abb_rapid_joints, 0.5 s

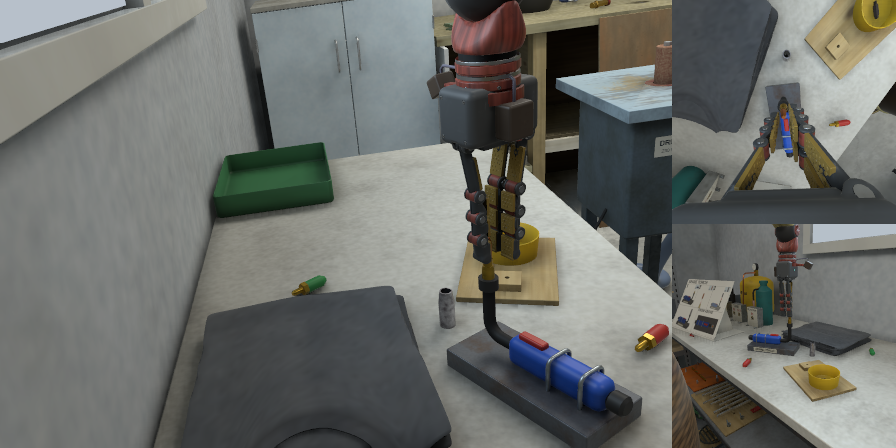R joints 5 30 24 78 0 48 -98, 685 -60 947, 0 -1 -100, -100 -5 0, 16. Torso joints 250. Camera 1091 444 1264, -37 -84 -40, -89 45 -12
MoveAbsJ [5.2,29.9,23.8,78.2,-0.4,47.9,-97.7], vmax, fine, tool0;
g_MoveTo 16.1;
Set_torso [249.6];

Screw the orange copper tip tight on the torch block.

MoveAbsJ [5.2,29.9,23.8,78.2,-0.4,47.9,-97.4], vmax, fine, tool0;
g_MoveTo 0.2;
